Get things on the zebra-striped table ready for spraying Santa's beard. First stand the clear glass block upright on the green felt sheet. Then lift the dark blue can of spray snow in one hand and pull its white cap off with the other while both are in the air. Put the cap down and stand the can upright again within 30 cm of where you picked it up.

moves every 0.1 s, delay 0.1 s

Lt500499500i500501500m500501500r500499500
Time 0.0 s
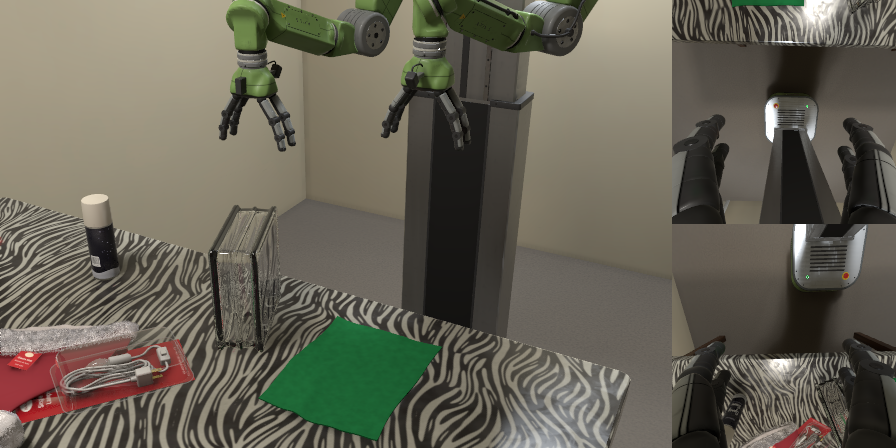C525 R456618616500600500587500451126t518426647i518574647m482574647r482426647e512574666 L540606582500600500413500549126t518574647i518426647m482426647r482574647e603564620

R498501501501498501500t500506500i500494500m500494500r500506500 L495497497499499500500t500495500i500505500m500505500r500495500
R493502503503495504500t500512500i500489500m500489500r500511500 L486494491499498500500e484502490
R488504504506492507500i500489500m500489500r500511500 L474489483498496501500t500495500i500505500m500505500r500495500e473501483
R483506504508489509500t500509499i500489499m500489499r500511499 L464485477498495501500t500497500i500504500m500504500r500496500e464497478
R480506504509486509500t500506500i500490500m500490500r500510500 L459482473497494501500t500497500i500505500m500505500r500495500
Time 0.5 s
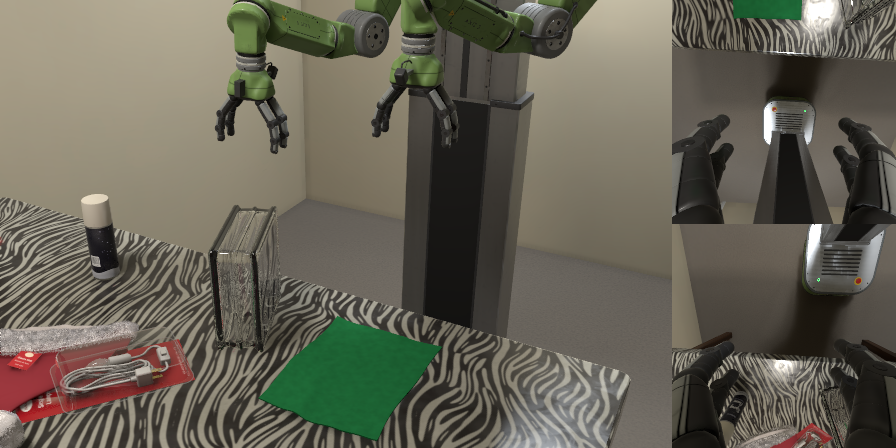C525 R453619618493600506591508459109t518438647i518563647m482563647r482437647e512574665 L532603577500600498411501545120t518568647i518432647m482432647r482568647e597564616

R479505504510485510500t500505500i500496500m500496500r500504500 L456482472496493502500t500497500
R480503504510485510500t500504500 L456482472496493502500i500499500m500499500r500501500
R481502503510486510500t500505502i500484501m500484501r500516501 L456481472496494502500t500493502i500512502m500512502r500488502
R482501502510486509500t500498500i500498500m500498500r500502500 L457481472496494502500t500499500i500501500m500501500r500500499
R482499500511485510500t500501499 L457481472496493502500t500496501i500509501m500509501r500491501
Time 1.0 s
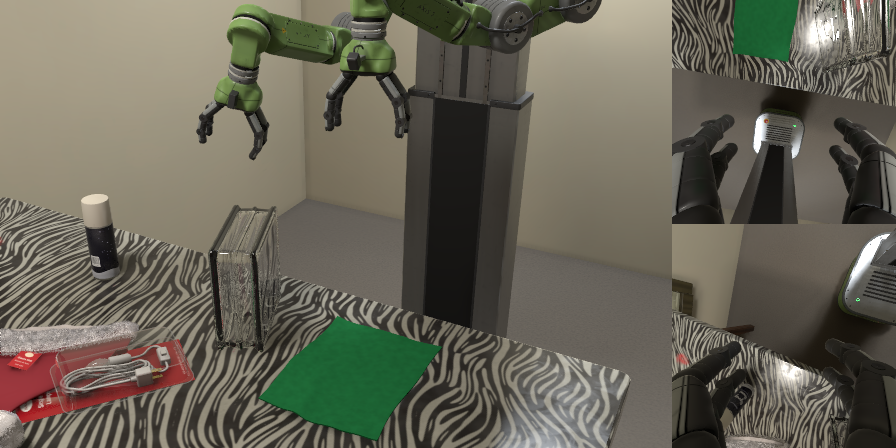C525 R441621620474595519595529486089t518445648i518550648m482550648r482450648e510575663 L509594562499600493406502535107t518562648i518439648m482439648r482561648e575559603

R482498499511485509500t500513499i500486499m500486499r500514499 L457481472496493502500t500503499i500495499m500495499r500505499e460482478
R482497498511485509500t500502499i500503499m500503499r500497499 L456481471496493503500t500502499
R483496496510485509500t500499500 L456481471496494503500
R484495495510485509500 L457482472496494503500i500497499m500497499
R485494494511485508500 L457481472496493503500
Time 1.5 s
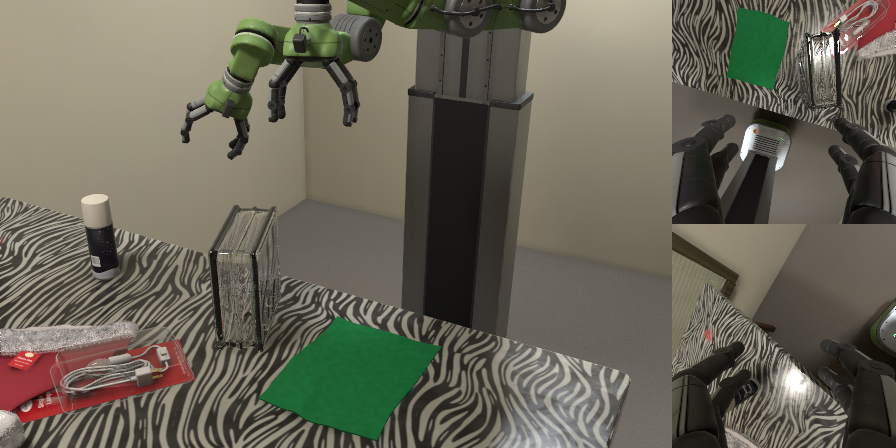C525 R431620618454585527589542519088t518447647i518551647m482551647r482449647e508576661 L486584547499599487403502523111t518564647i518437647m482437647r482563647e553549591

R485493492511485508500 L457481472495493502500
R487493491511486508500 L458481473495494502500
R488493491511486508500 L460483474496494503500
R490493492509488507500 L467485478497495503500
R494494494506491505500 L476489484497496503500
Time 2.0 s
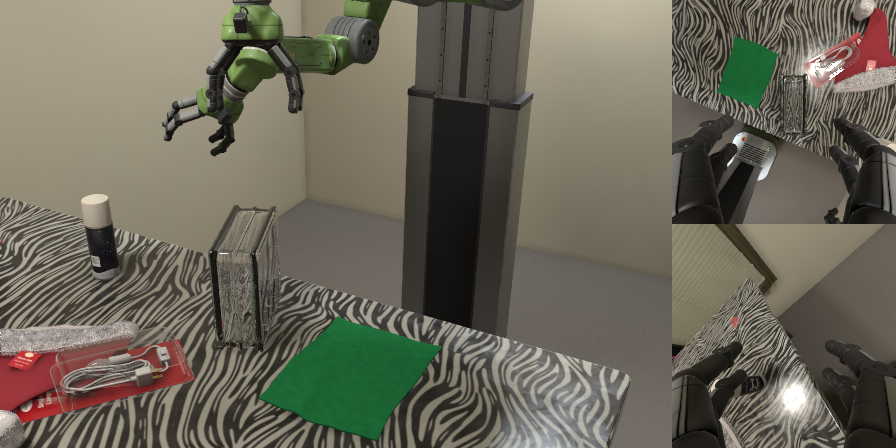C525 R422617614436572528574546549092t518446647i518554646m482554646r482446646e507577659 L464576533500598482401502512112t518564647i518436647m482436647r482563647e533534581

R498496496503495503500 L486493491
R500498499501498501500
hold
hold
hold
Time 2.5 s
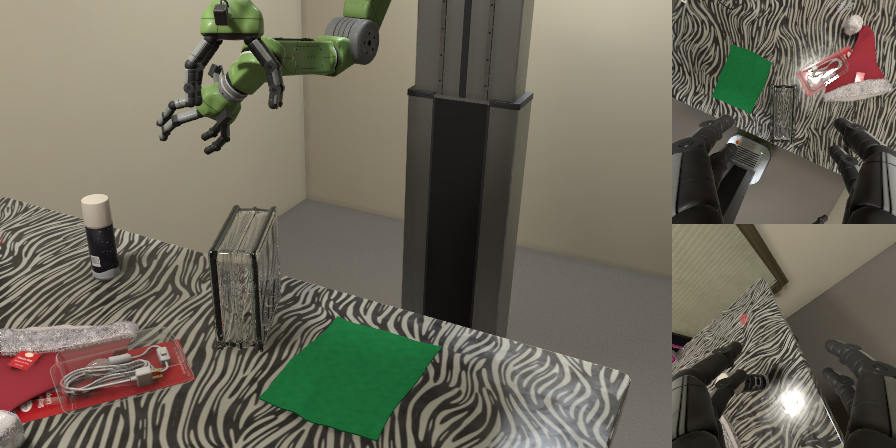C525 R421616612432568527569546555092t518446647i518554646m482554646r482446646e507577659 L459573529498598480400500509112t518564647i518436647m482436647r482563647e527526578

hold
R502499500
R502498501 L503499501
hold
hold
L503499501
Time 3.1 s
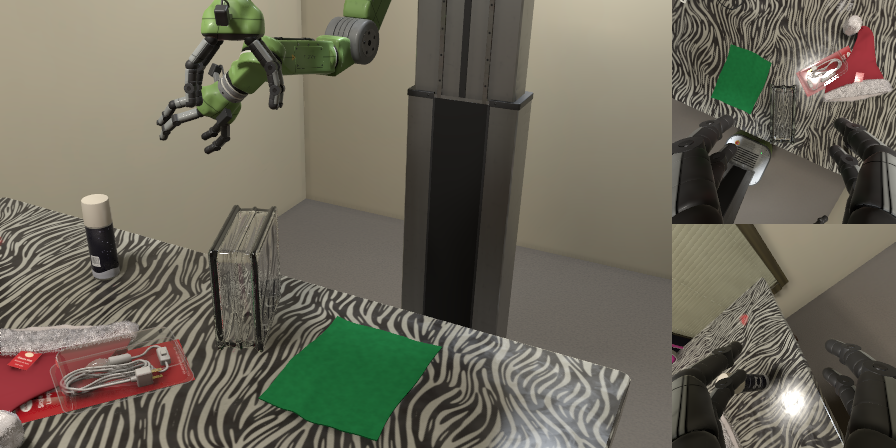C525 R421615613432568527569546555092t518446647i518554646m482554646r482446646e507577659 L459573529498598479400500509112t518564647i518436647m482436647r482563647e527527579

hold
L502500501
R502503500e499503499 L502503501e499502499
R502508500e499508499 L502508501e499508499
R502515501e499515499 L502515501e499515499
R501520501e499520499 L502520500e499519499
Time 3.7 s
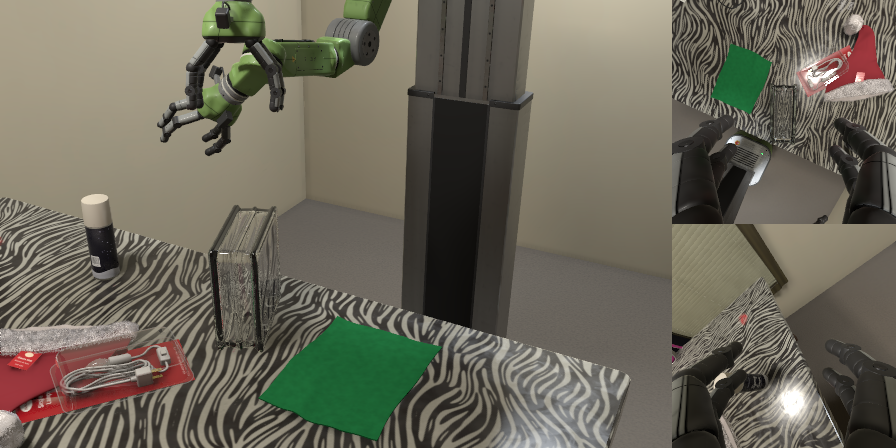C525 R421617612432568527569546555092t518446647i518554646m482554646r482446646e507578659 L459575530498598479400500509112t518564647i518436647m482436647r482563647e527528579

R501526501e499522499 L502525500e500523499
R501524500e499522499 L502523500e500522500
R502521500e499522499 L502521501e499521500
R502520500e499522499 L502521501e499521500
R501520501e499521499 L502520501e499521500
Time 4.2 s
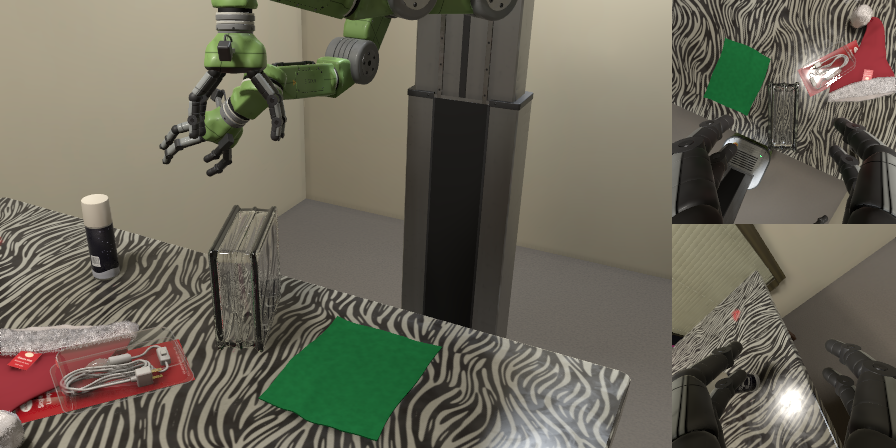C525 R421629612432568527569546555092t518446647i518554646m482554646r482446646e507589659 L459587529498598479400500509112t518564647i518436647m482436647r482563647e528540579

R501520501e499521499 L502520501e499521499
R501520501e499521499 L502520501e499520499
R502520500e499521499 L502520501e499520500
R501519500e499521499 L502519500e499519499
R501520500e499521499 L502520500e499520499
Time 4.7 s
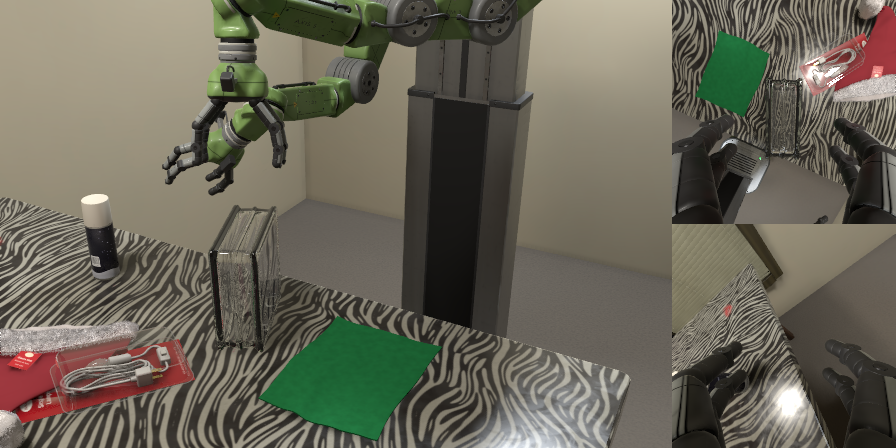C525 R421640613432568527569546555092t518446647i518554646m482554646r482446646e507600659 L459598530498598479400500509112t518564647i518436647m482436647r482563647e528551579

R501520501e499521499 L502520501e499520499
R501518501e499521499 L502518501e499519500
R501519501e499521499 L502519501e499519500
R502520500e499521499 L502520501e499520499
R502519500e499520499 L502520501e499520499
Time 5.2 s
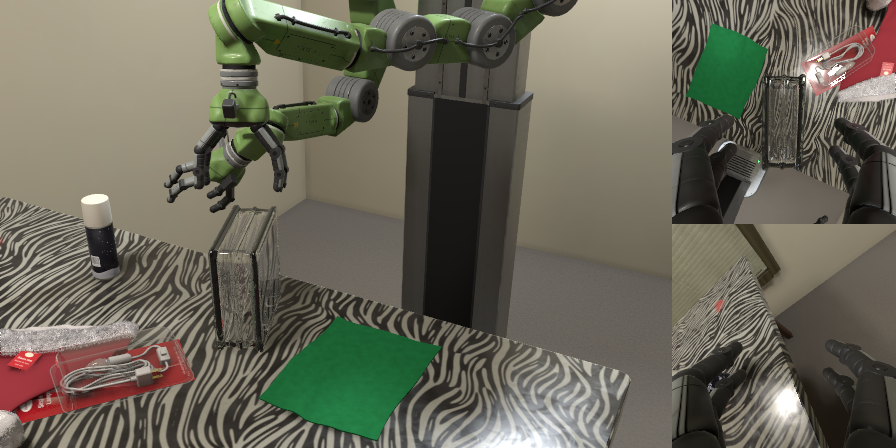C525 R421651613432568527569546555092t518446647i518554646m482554646r482446646e507611659 L459609529498598479400500509112t518564647i518436647m482436647r482563647e528561579

R501516500e499519499 L502516500e499517499
R501510500e499516499 L502510500e499513499
R501504500
L502500501
R501499501
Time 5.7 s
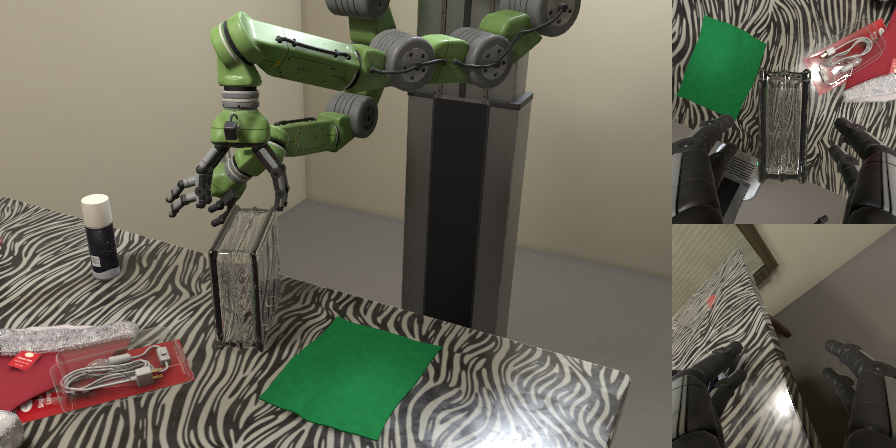C525 R421658612432568527569546555092t518446647i518554646m482554646r482446646e507619659 L459616529498598479400500509112t518564647i518436647m482436647r482563647e527569578

hold
hold
L501510501t500496500i500503500m500503500r500498500
L502520501t500493500i500505500m500505500r500496500
L502531502500501500500t500494500i500505500m500505500
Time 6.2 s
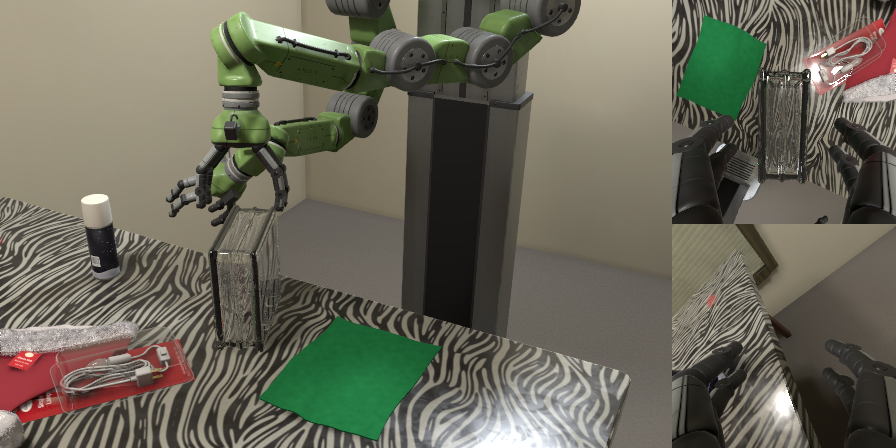C525 R421658613432568527569546555092t518446647i518554646m482554646r482446646e507619659 L459617529498598479400500509111t518563647i518436647m482436647r482563647e527570579

L502535501t500497500i500505500m500505500r500496500
L502534501r500497500
L502528501t500503500r500499500
L502522501t500494501i500513501m500513501r500488501
L502516501t500499500i500501500m500501500r500499500
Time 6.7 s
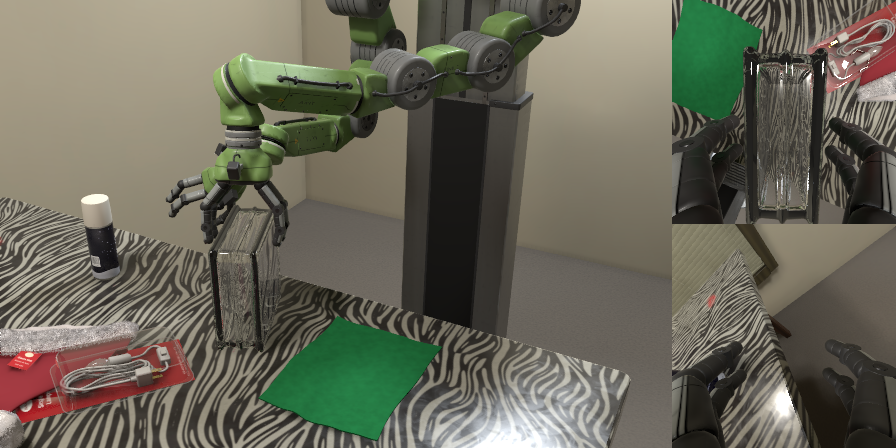C525 R421658613432568527569546555092t518446647i518554646m482554646r482446646e507619659 L459633530498598480400500510099t518558647i518443647m482443647r482558647e529579579

L502509501t500494501i500507501m500507501r500493501
Lt500502499i500494499m500494499r500504499
hold
Lr500504499
Lt500501500
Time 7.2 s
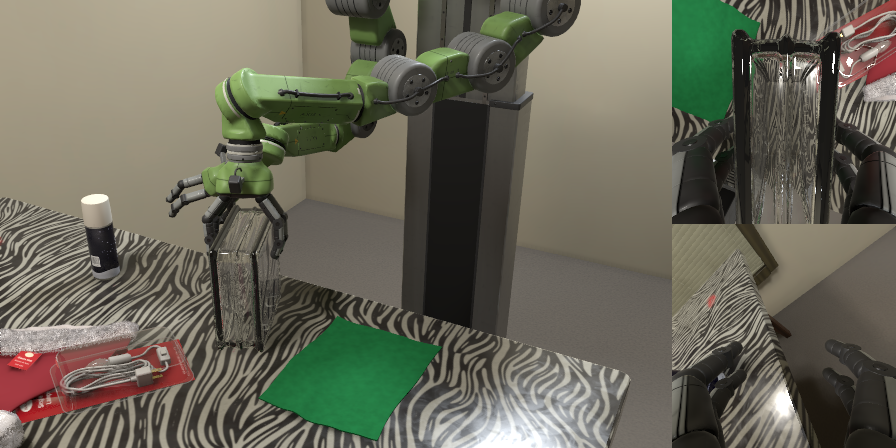C525 R421658613432568527569546555092t518446647i518554646m482554646r482446646e507619659 L459638530498598479400500510094t518556647i518446647m482446647r482555647e529581580

Li500499500m500499500
Lt500492500i500506500m500506500r500495500
Lt500493500
Lt500495500
Li500506500m500506500r500495500
Li500506500m500506500r500495500
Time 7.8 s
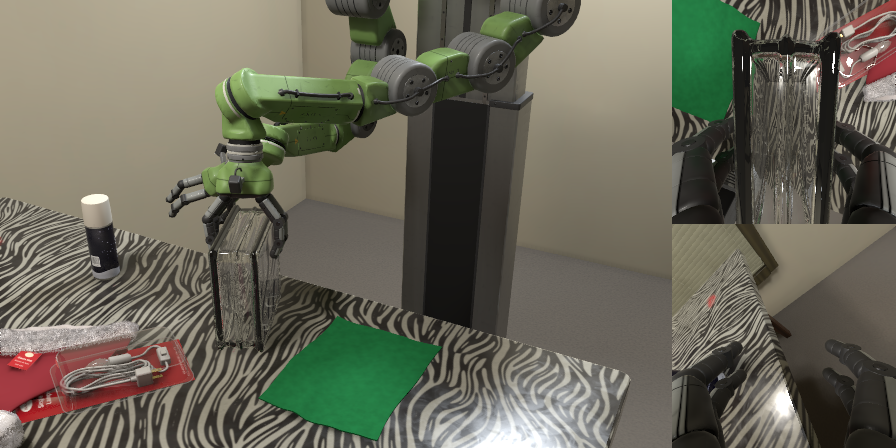C525 R421658613432568527569546555092t518446647i518554646m482554646r482446646e507619659 L459638530498598479401500510086t518550646i518449646m482449646r482552647e529581580

Lt500499500i500506500m500506500r500495500
Lt500497500i500506500m500506500r500495500
Lt500496500i500501500m500501500r500495500
Lt500496500r500499500
Lt500496500r500501500
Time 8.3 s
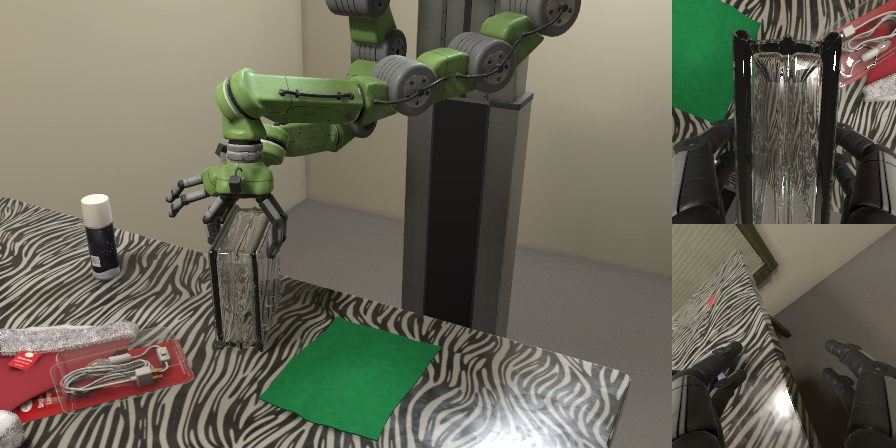C525 R421658613432568527569546555092t518446647i518554646m482554646r482446646e507619659 L460638530498598479400500510078t518548647i518454646m482454646r482547647e529581580

Lt500501500i500503500m500503500r500498500
Lt500487499i500523498m500523498r500478498
Lt500472495i500543490m500543490r500458490
Lt500462491i500554482m500554482r500446482
R500498499502498501500 L501497500
R497497496504495503500 L501493500
R495494491507492504500 L501485500
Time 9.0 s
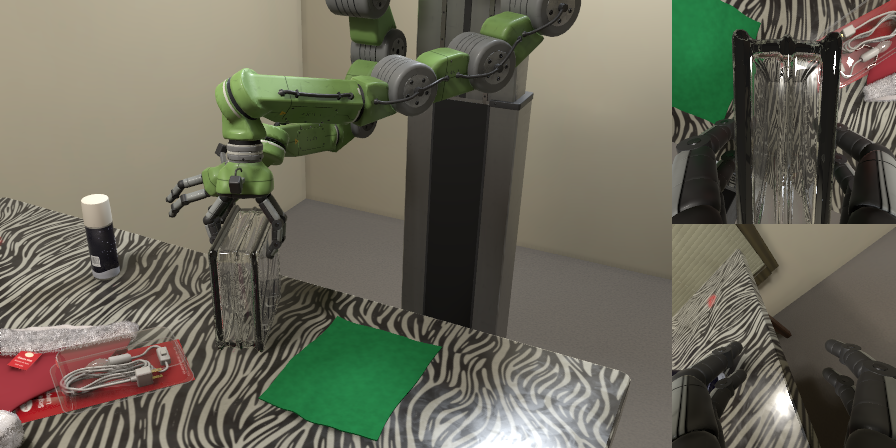C525 R421658612432568527569546556092t518446647i518554646m482554646r482446646e507619659 L460638530498598479400500510073t518545646i518456646m482456646r482545646e529581579

R493491488509489506500 L501476501
R492489485511487507500 L502464499499501501500
R493489485512486508500 L505454498
R495488484511486508500 L514459492499503501500
R496489482511485508500 L524465484499506501500
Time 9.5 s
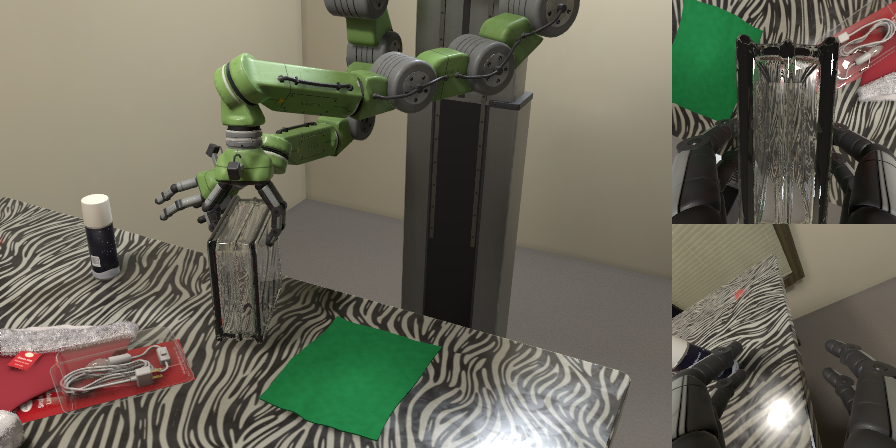C525 R416654605421556524552541575092t518446647i518554646m482554646r482446646e506619657 L460630529498598480401500511073t518545646i518456646m482456646r482545646e529578579

R497490480512486507500 L535479474500508500500
R498490478512486507500 L542489467500509500500
R499490477512486508500 L546496463500510500500
R500490478512485508500 L547497463499511500500
R502491478512485508500 L547495464499511500500
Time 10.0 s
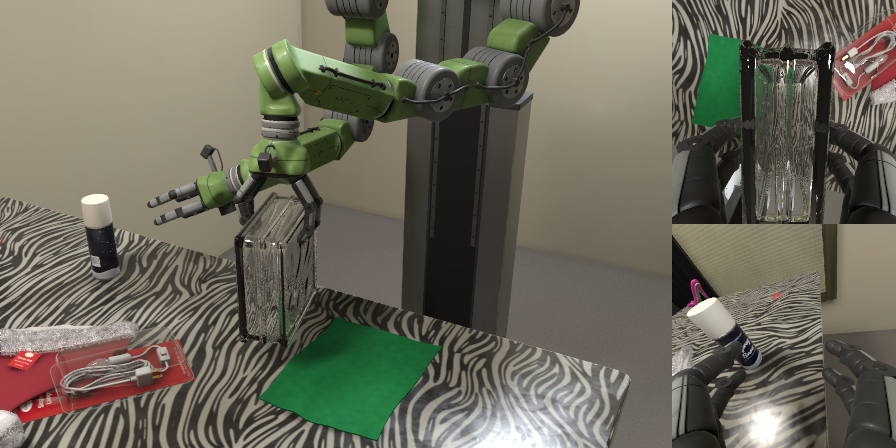C525 R413649594410542513526527593092t518446647i518554646m482554646r482446646e506620655 L477625515495598481403500525073t518545646i518456646m482456646r482545646e540582573

R503491477512486508500 L547497466499510500500
R505492477511487507500 L543497469500509500500
R506493477511487507500 L538497473500508500500
R506494481509488506500 L530495478500507500500
R505495486507491505500 L521495486499505500500
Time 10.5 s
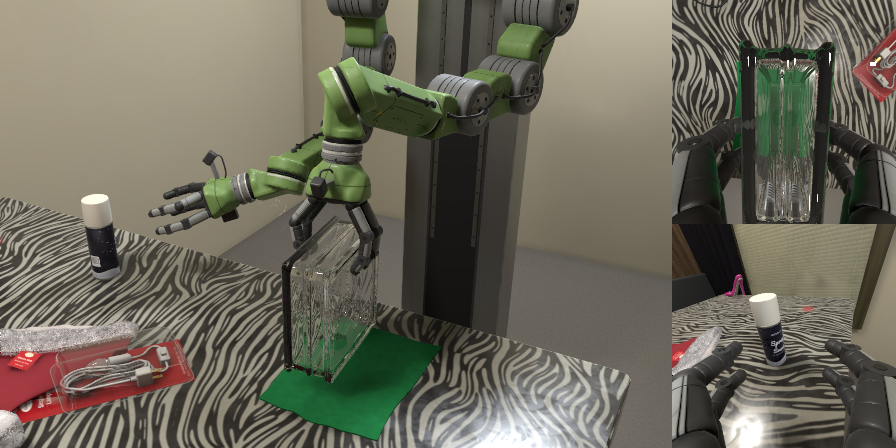C525 R414645581404528498500507600092t518446647i518554646m482554646r482446646e506620653 L499627497491598481409500542073t518545646i518456646m482456646r482545646e553586566

R503497493504494503500 L513493493499503500500
L506492499
hold
hold
hold
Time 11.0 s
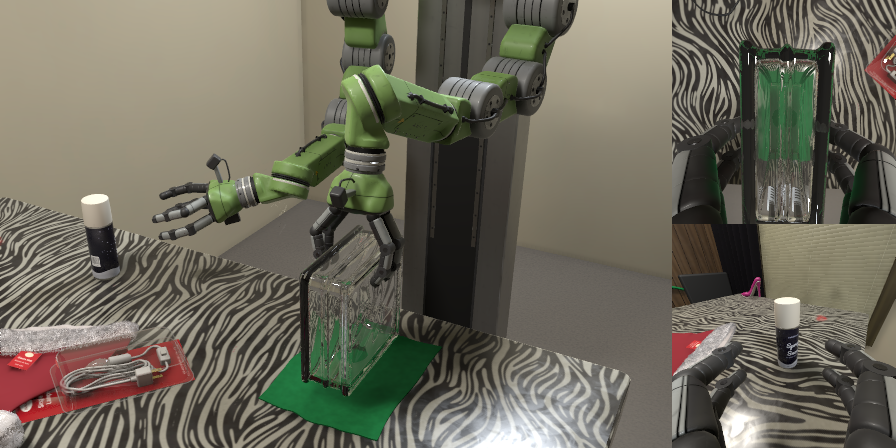C525 R415644576403524491491500600092t518446647i518554646m482554646r482446646e506621653 L505628492491598482412500547073t518545646i518456646m482456646r482545646e556586563

hold
hold
R501498503 L501490504
hold
R501498503 L500490504
hold
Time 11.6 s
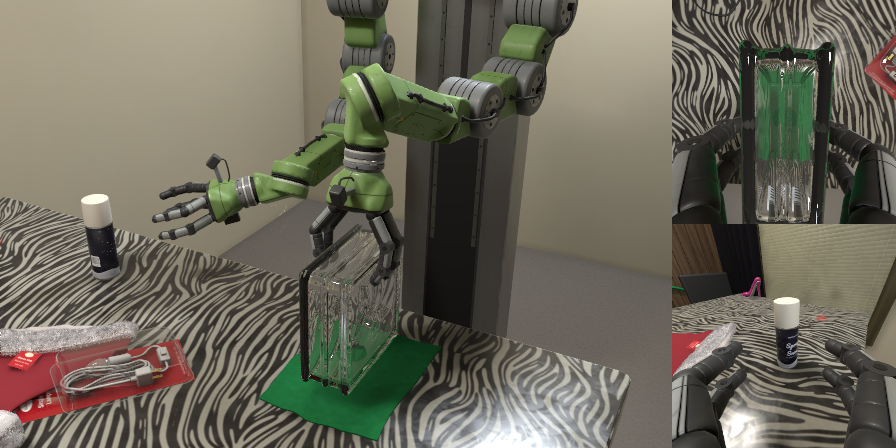C525 R415644576403524491490500600092t518446647i518554646m482554646r482446646e506621653 L504627492491598481412500547073t518545646i518456646m482456646r482545646e556586564

hold
L501500501502500500500
L502507501503500499500
L502510501503500499500
L502506502
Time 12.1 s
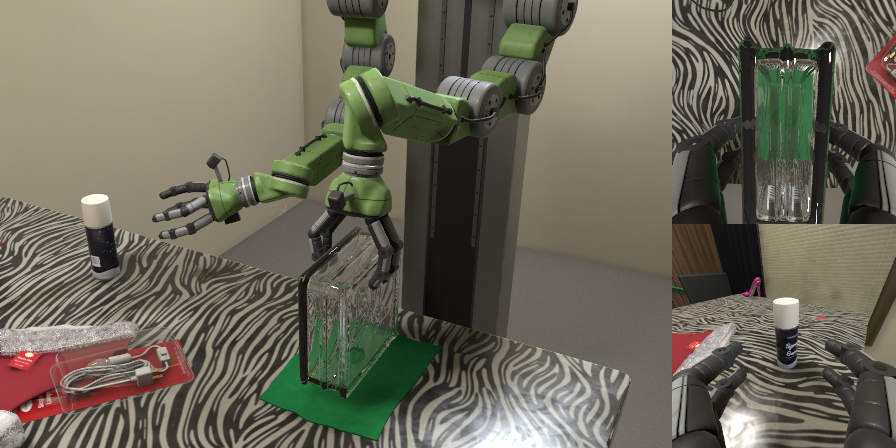C525 R415643576403524491491500600092t518446647i518554646m482554646r482446646e506621654 L504630492491598484412500547073t518545646i518456646m482456646r482545646e556586563

L501502502
L501501503
L501498503
hold
hold
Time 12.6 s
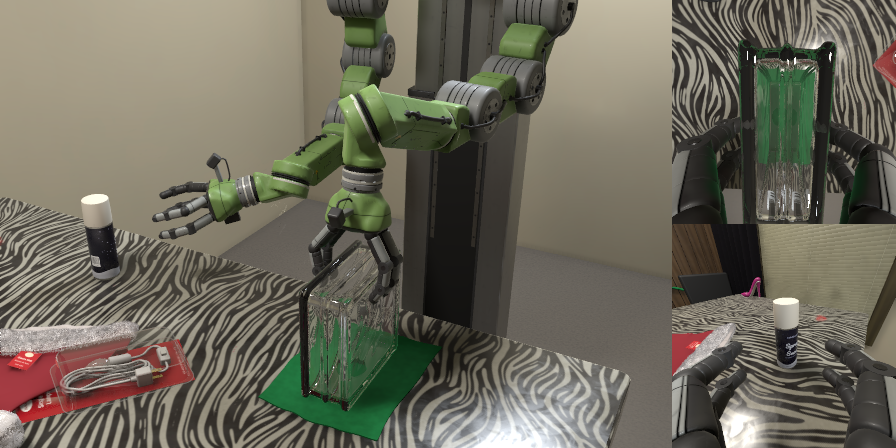C525 R415643576403524491491500600092t518446647i518554646m482554646r482446646e506621654 L504635492492598484412500547073t518545646i518456646m482456646r482545647e556588563

hold
R492506503500497501500t500502500i500498500m500498500r500502500 L501502502t500481498i500529495m500529495r500471495
R483515505500493503500 Lt500500501i500500501m500500501r500500501
R475524508499490504500 L502502502t500501500i500499500m500499500r500501500
R471528508499488504500 Lt500501500i500499500m500499500r500501500
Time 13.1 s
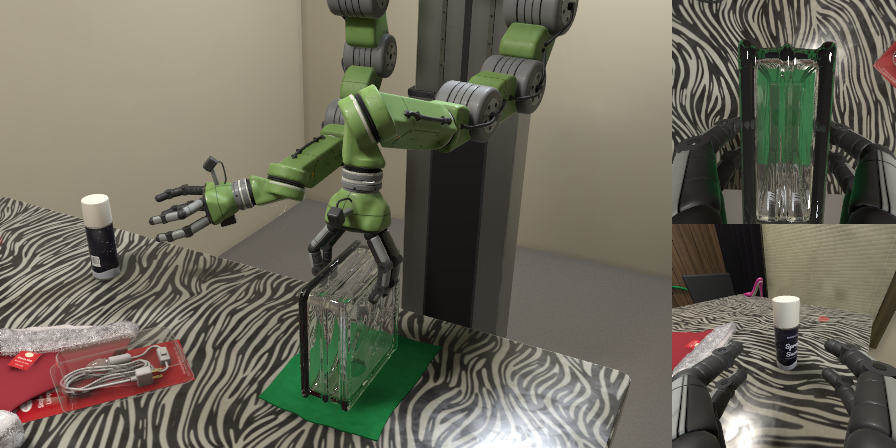C525 R412646577403523487486500599089t518448647i518553646m482553646r482447646e506622655 L504635492492598484412500547074t518546646i518456646m482456647r482546647e556588563

R474525506499489503500 Lt500501500i500499500m500499500r500501500
R482518505499491503500 Lt500502500i500498500m500498500r500502500
R492508503 Lt500508500i500491500m500491500r500508500
L502499502t500510500i500489500m500489500r500510500
R501498501500499500500 L501491501t500507500i500491500m500491500r500507500
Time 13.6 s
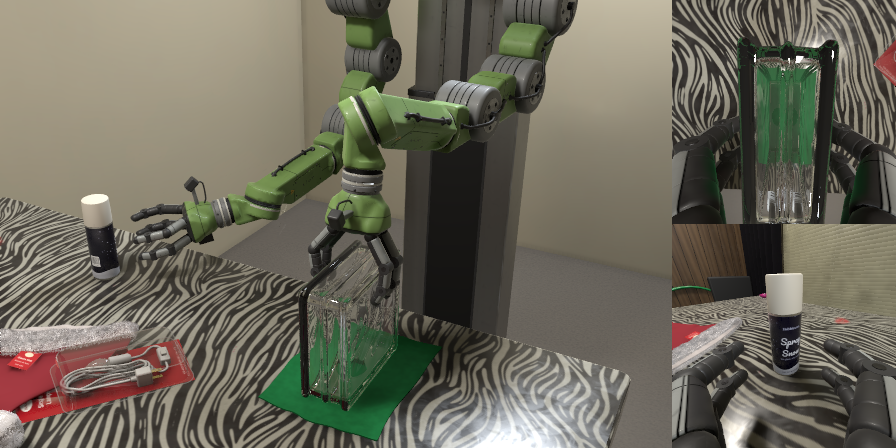C525 R401657580406517472471500596088t518448647i518552646m482552646r482448646e505626657 L504635492492598485412500547083t518550647i518452647m482452647r482550647e556588562

L501481501i500496500
L501470501
R500499500 L501464501
L501461501
L501464501
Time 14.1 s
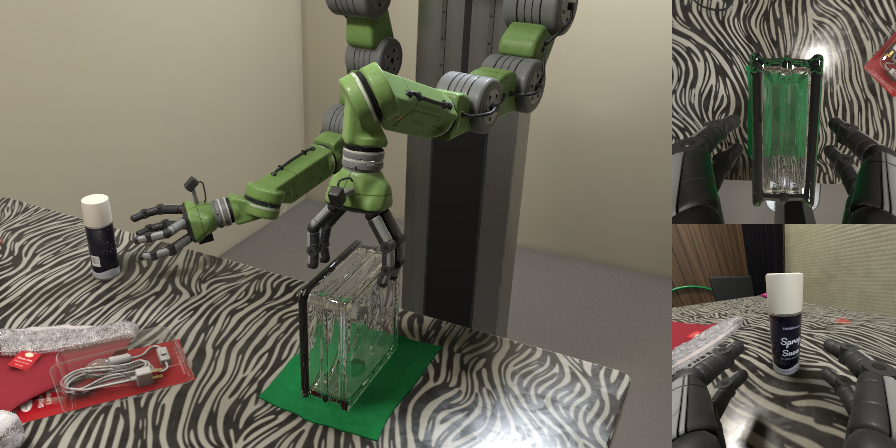C525 R401657580406517471471500596088t518448647i518552646m482552646r482448646e505626657 L504625492491598485412499547098t518557647i518443647m482443647r482557647e555583561

L501472501
L501480500
L501490501
L501496501
R501499501
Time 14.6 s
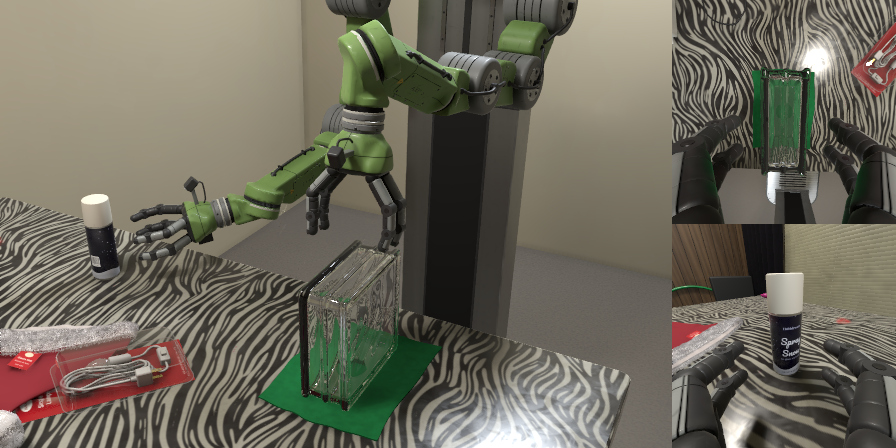C525 R401657579406517471471500596088t518448647i518552646m482552646r482448646e505626657 L504612492491598485412499547098t518557647i518443647m482443647r482557647e554575560

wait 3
R501499500
L501500500
hold
R500499500
hold
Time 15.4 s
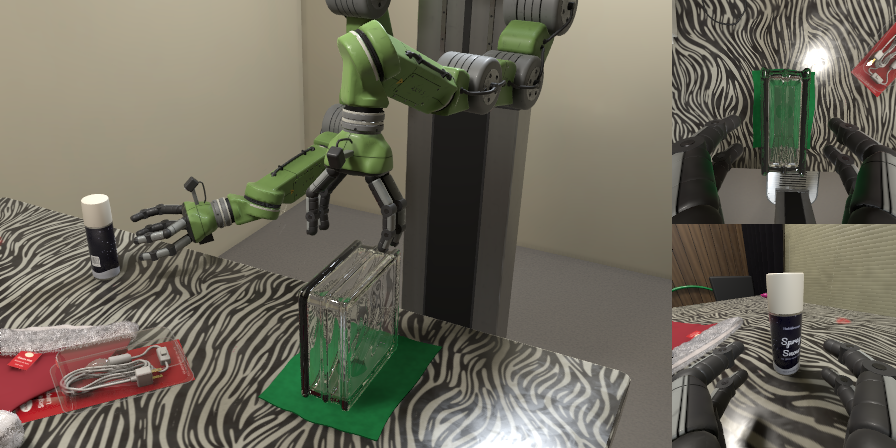C525 R401657579406517471471500596088t518448647i518552646m482552646r482448646e505626657 L504613492492599485412500547098t518557647i518443647m482443647r482557647e554575560

hold
R493501499t500504500i500495500m500495500r500505500
R483503497t500509500
R475504495i500494500m500494500r500506500
R472505494t500501500i500494500m500494500r500506500
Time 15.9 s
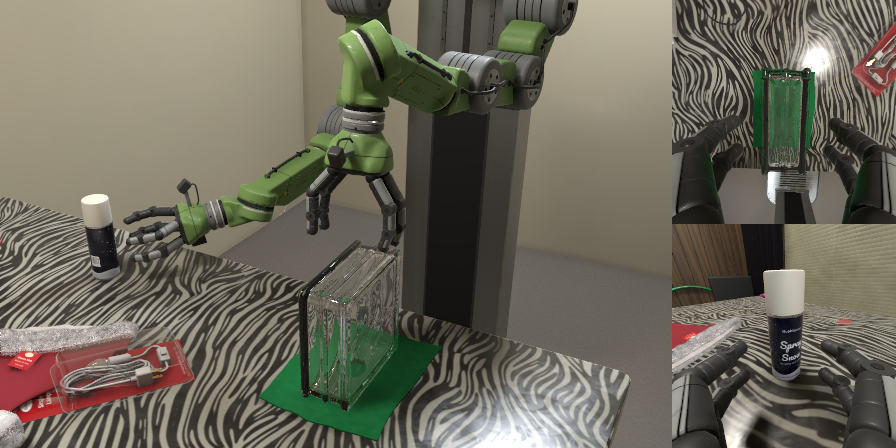C525 R396658578406517471471500596079t518454647i518548646m482548646r482452646e503626655 L504613492492599485412499547098t518557647i518443647m482443647r482557647e554575560

R475503495t500499500
R480502496t500499500
R485502496t500502500
R488501497t500499500i500499500m500499500r500501500 L502499501
R493500498t500505500i500491500m500491500r500509500
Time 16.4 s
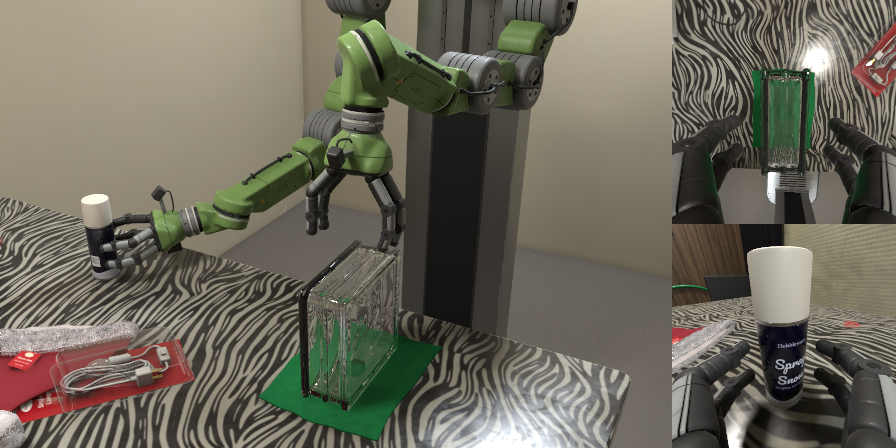C525 R384660575406517471471500596072t518455647i518543646m482543646r482457646e495625647 L504613492492599485412500547098t518557647i518443647m482443647r482557647e554575560

Rt500502500i500499500m500499500r500501500
Ri500501500m500501500r500499500
hold
Rt500503500i500496500m500496500r500504500 Lt500494500i500502500m500502500r500499500
Rt500505500i500495500m500495500r500505500 Lt500492500i500508500m500507500r500493500
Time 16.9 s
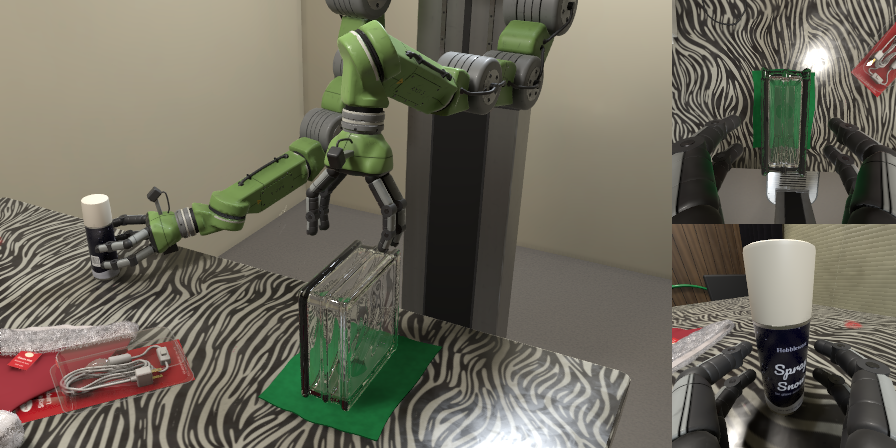C525 R383660575406517471471500596069t518457647i518542646m482542646r482458646e493625646 L504613492492599485412500547098t518557647i518443647m482443647r482557647e554575560

Li500511500m500511500r500489500
Rt500505500i500495500m500495500r500505500 Lt500498500i500505500
Rt500505500i500495500m500495500r500505500 Li500505500m500504500r500496500
Rt500505500i500495500m500495500r500505500 Lm500502500r500498500
Rt500505500i500495500m500495500r500505500 Lt500499500
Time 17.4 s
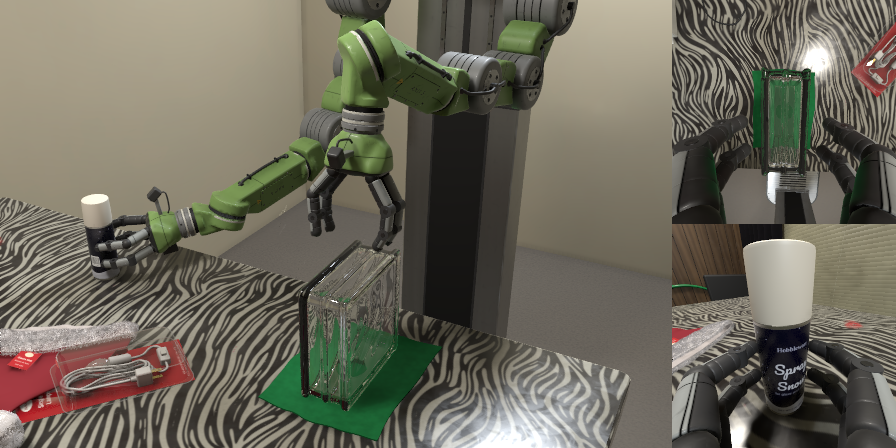C525 R383660575406517471471500596054t518465647i518534647m482534647r482465647e493625646 L504613492492599485412500547082t518550647i518452647m482453647r482547647e554575560

Rt500505500i500495500m500495500r500505500 Lt500496500i500501500
Rt500506499i500492499m500492499r500508499 Li500505500m500504500r500496500
Rt500519494i500472491m500472491r500528491 Lt500490500i500515499m500515499r500485499
Rt500532487i500456480m500456480r500544480 Lt500499500i500503500m500503500r500498500
Rt500535485i500452476m500452476r500548476 Li500496500m500497500r500503500
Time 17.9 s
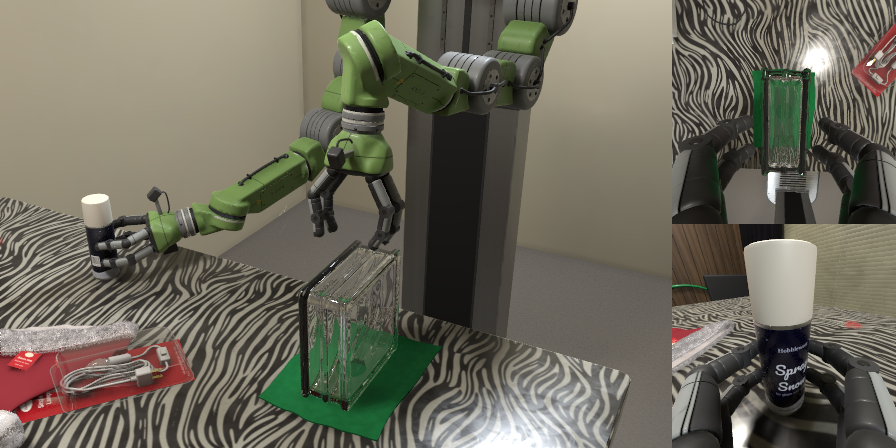C525 R383660575406517471471500596047t518469646i518531646m482531646r482468646e493625646 L504613492492599485412500547066t518544647i518461646m482461647r482539647e554575560

Lt500503500r500508500
R501499501
R501497501m500452476 L500499503
R501488501 L492499510500501500500
R501477501 L483499519499503501500m500499500
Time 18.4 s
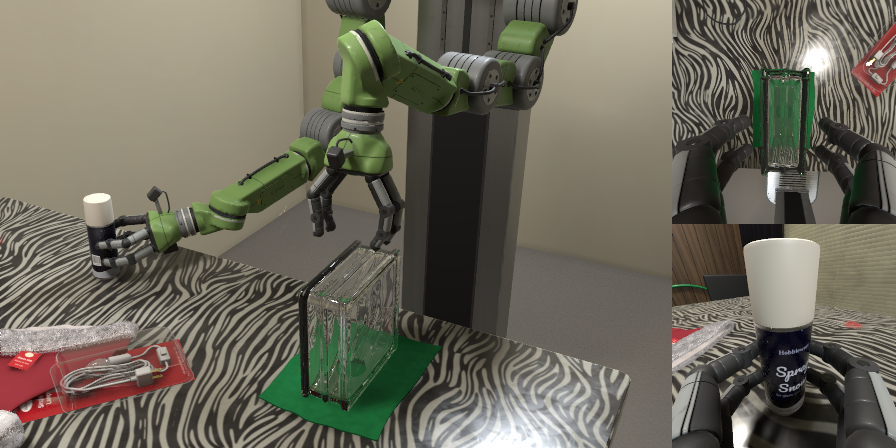C525 R383660575406518471471500596045t519470646i518531646m482531646r482470646e493625646 L504613493492599485412499547075t518546647i518455647m482455647r482546647e554575560

R504470500 L472499529499506501500
R509468499500499500500 L465499537499507501500
R519473495500497500500 L460499541499508501500
R528482493500495500500 L459499542499508501500
R539491490500492501500 L459499542499508501500
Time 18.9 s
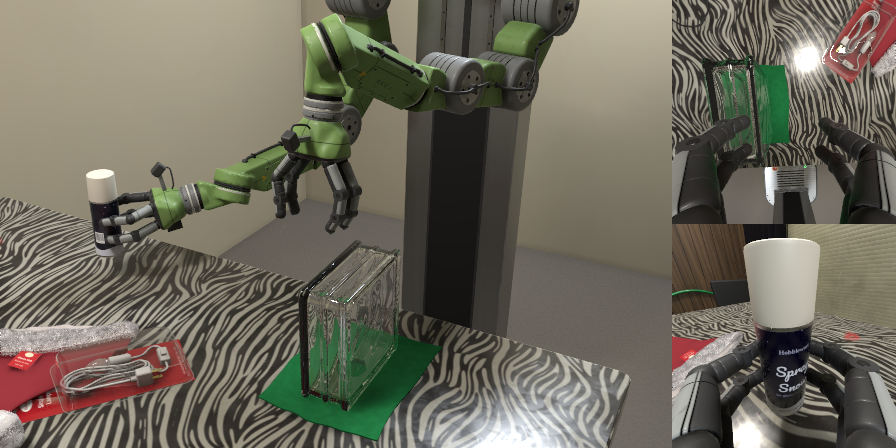C525 R388647574407518468468500595045t519470646i518531646m482531646r482470646e497621649 L487613509489598484417499556075t518546647i518455647m482454647r482546647e548577568

R547496487500491501500 L460499542499507502500
R552499486500490501500 L460499541499508502500
R552498485499490500500 L460499541499508502500
R552499486499490500500 L459498541498508501500
R551498485500490501500 L459499541498508501500
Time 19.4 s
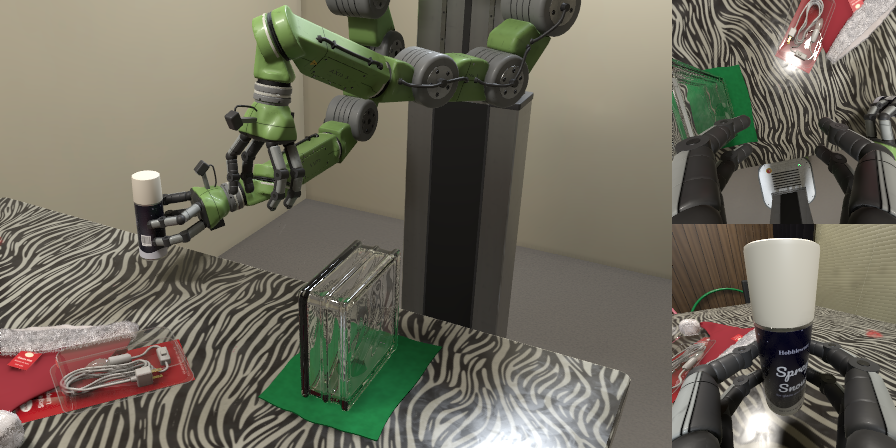C525 R413645566413518454453500588045t519470646i518531646m482531646r482470646e507621659 L465613530485598484426499567075t518546647i518455647m482454647r482546647e538577578

R549500486500490501500 L459499541499508502500
R546499487500491500500 L460499541499508502500
R537500490500493500500 L461498540499507502500
R526499493500495500500 L464498538499507502500
R513500497 L472498529499506502500
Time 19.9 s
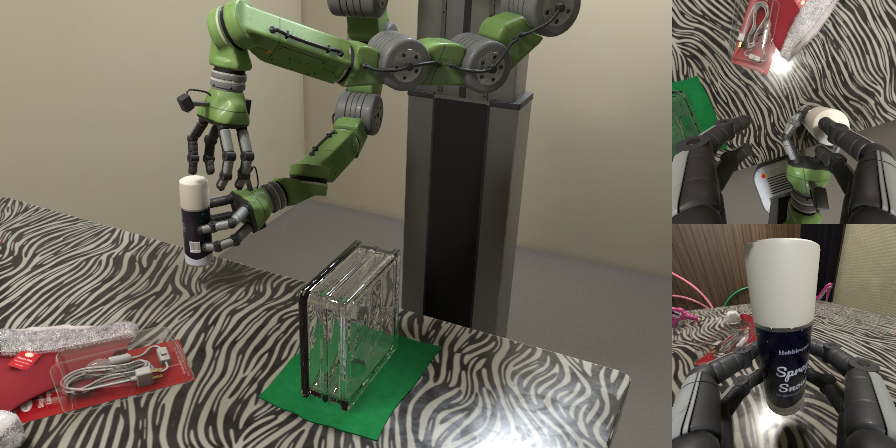C525 R435645560421518442441500581045t519470646i518531646m482531646r482470646e512620667 L444612551482597484435500576075t518546647i518455647m482454647r482546647e526571587

L481499520499504502500
L491499510
R501498499 L498499504500501501500
hold
hold
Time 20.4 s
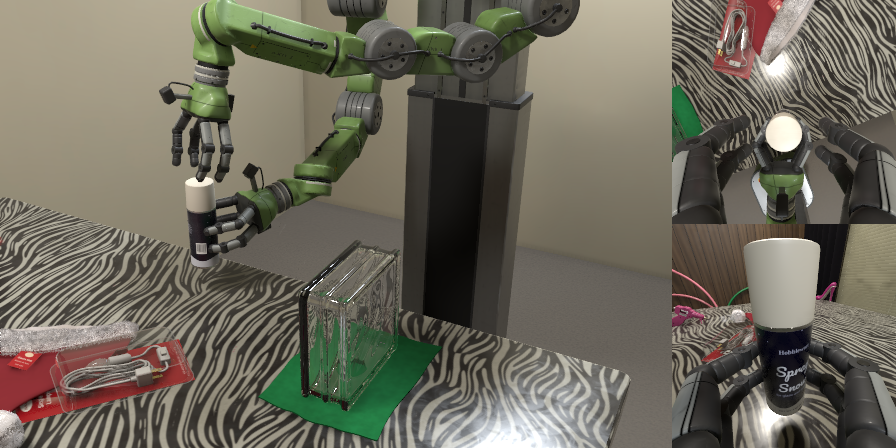C525 R436645559421518441440500580045t519470646i518531646m482531646r482470646e512620668 L436612559480597484440500580075t518546647i518455647m482454647r482546647e521567592

hold
L502499500
hold
L502499499
hold
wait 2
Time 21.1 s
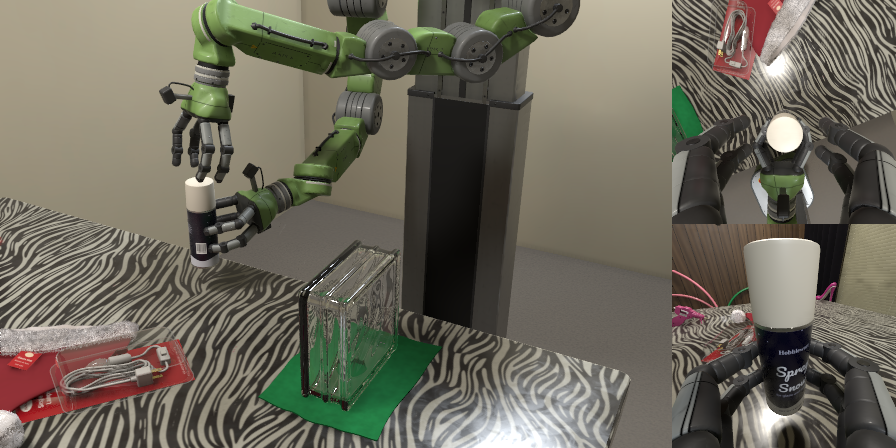C525 R436645559421518441440500580045t519470646i518531646m482531646r482470646e512620668 L436612558479597484440500580075t518546647i518455647m482454647r482546647e521567592

L502507501t500495500i500505500m500505500r500495500
R502499501 L503515501
L503522502t500495500i500505500r500495500
L502522502t500499500i500502500r500498500
L502520502t500492499i500512499m500512499r500488499
L502516501t500498500i500502500m500502500r500498500
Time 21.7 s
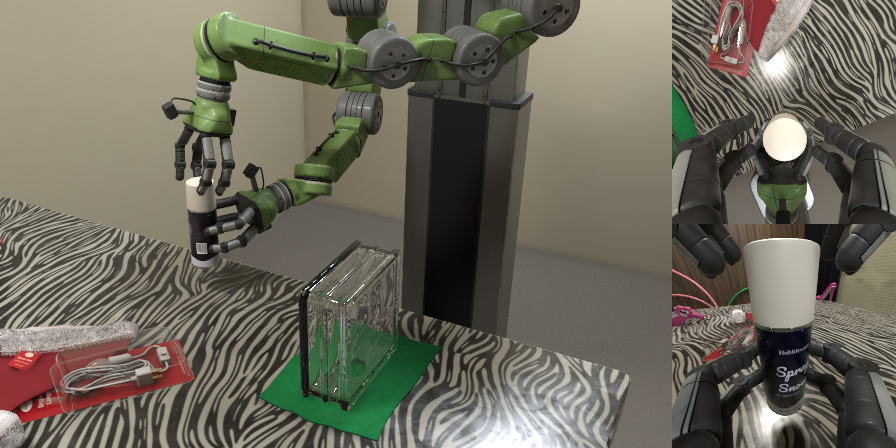C525 R437645559421518441440500580045t519470646i518531646m482531646r482470646e512620668 L436620559480597484440500580066t518541647i518459647m482459647r482541647e522572592

L502509501t500493499i500510499m500510499r500490499
Lt500502500i500496500m500496500r500504500
Lt500502500
hold
Lt500497500i500503500m500504500r500496500
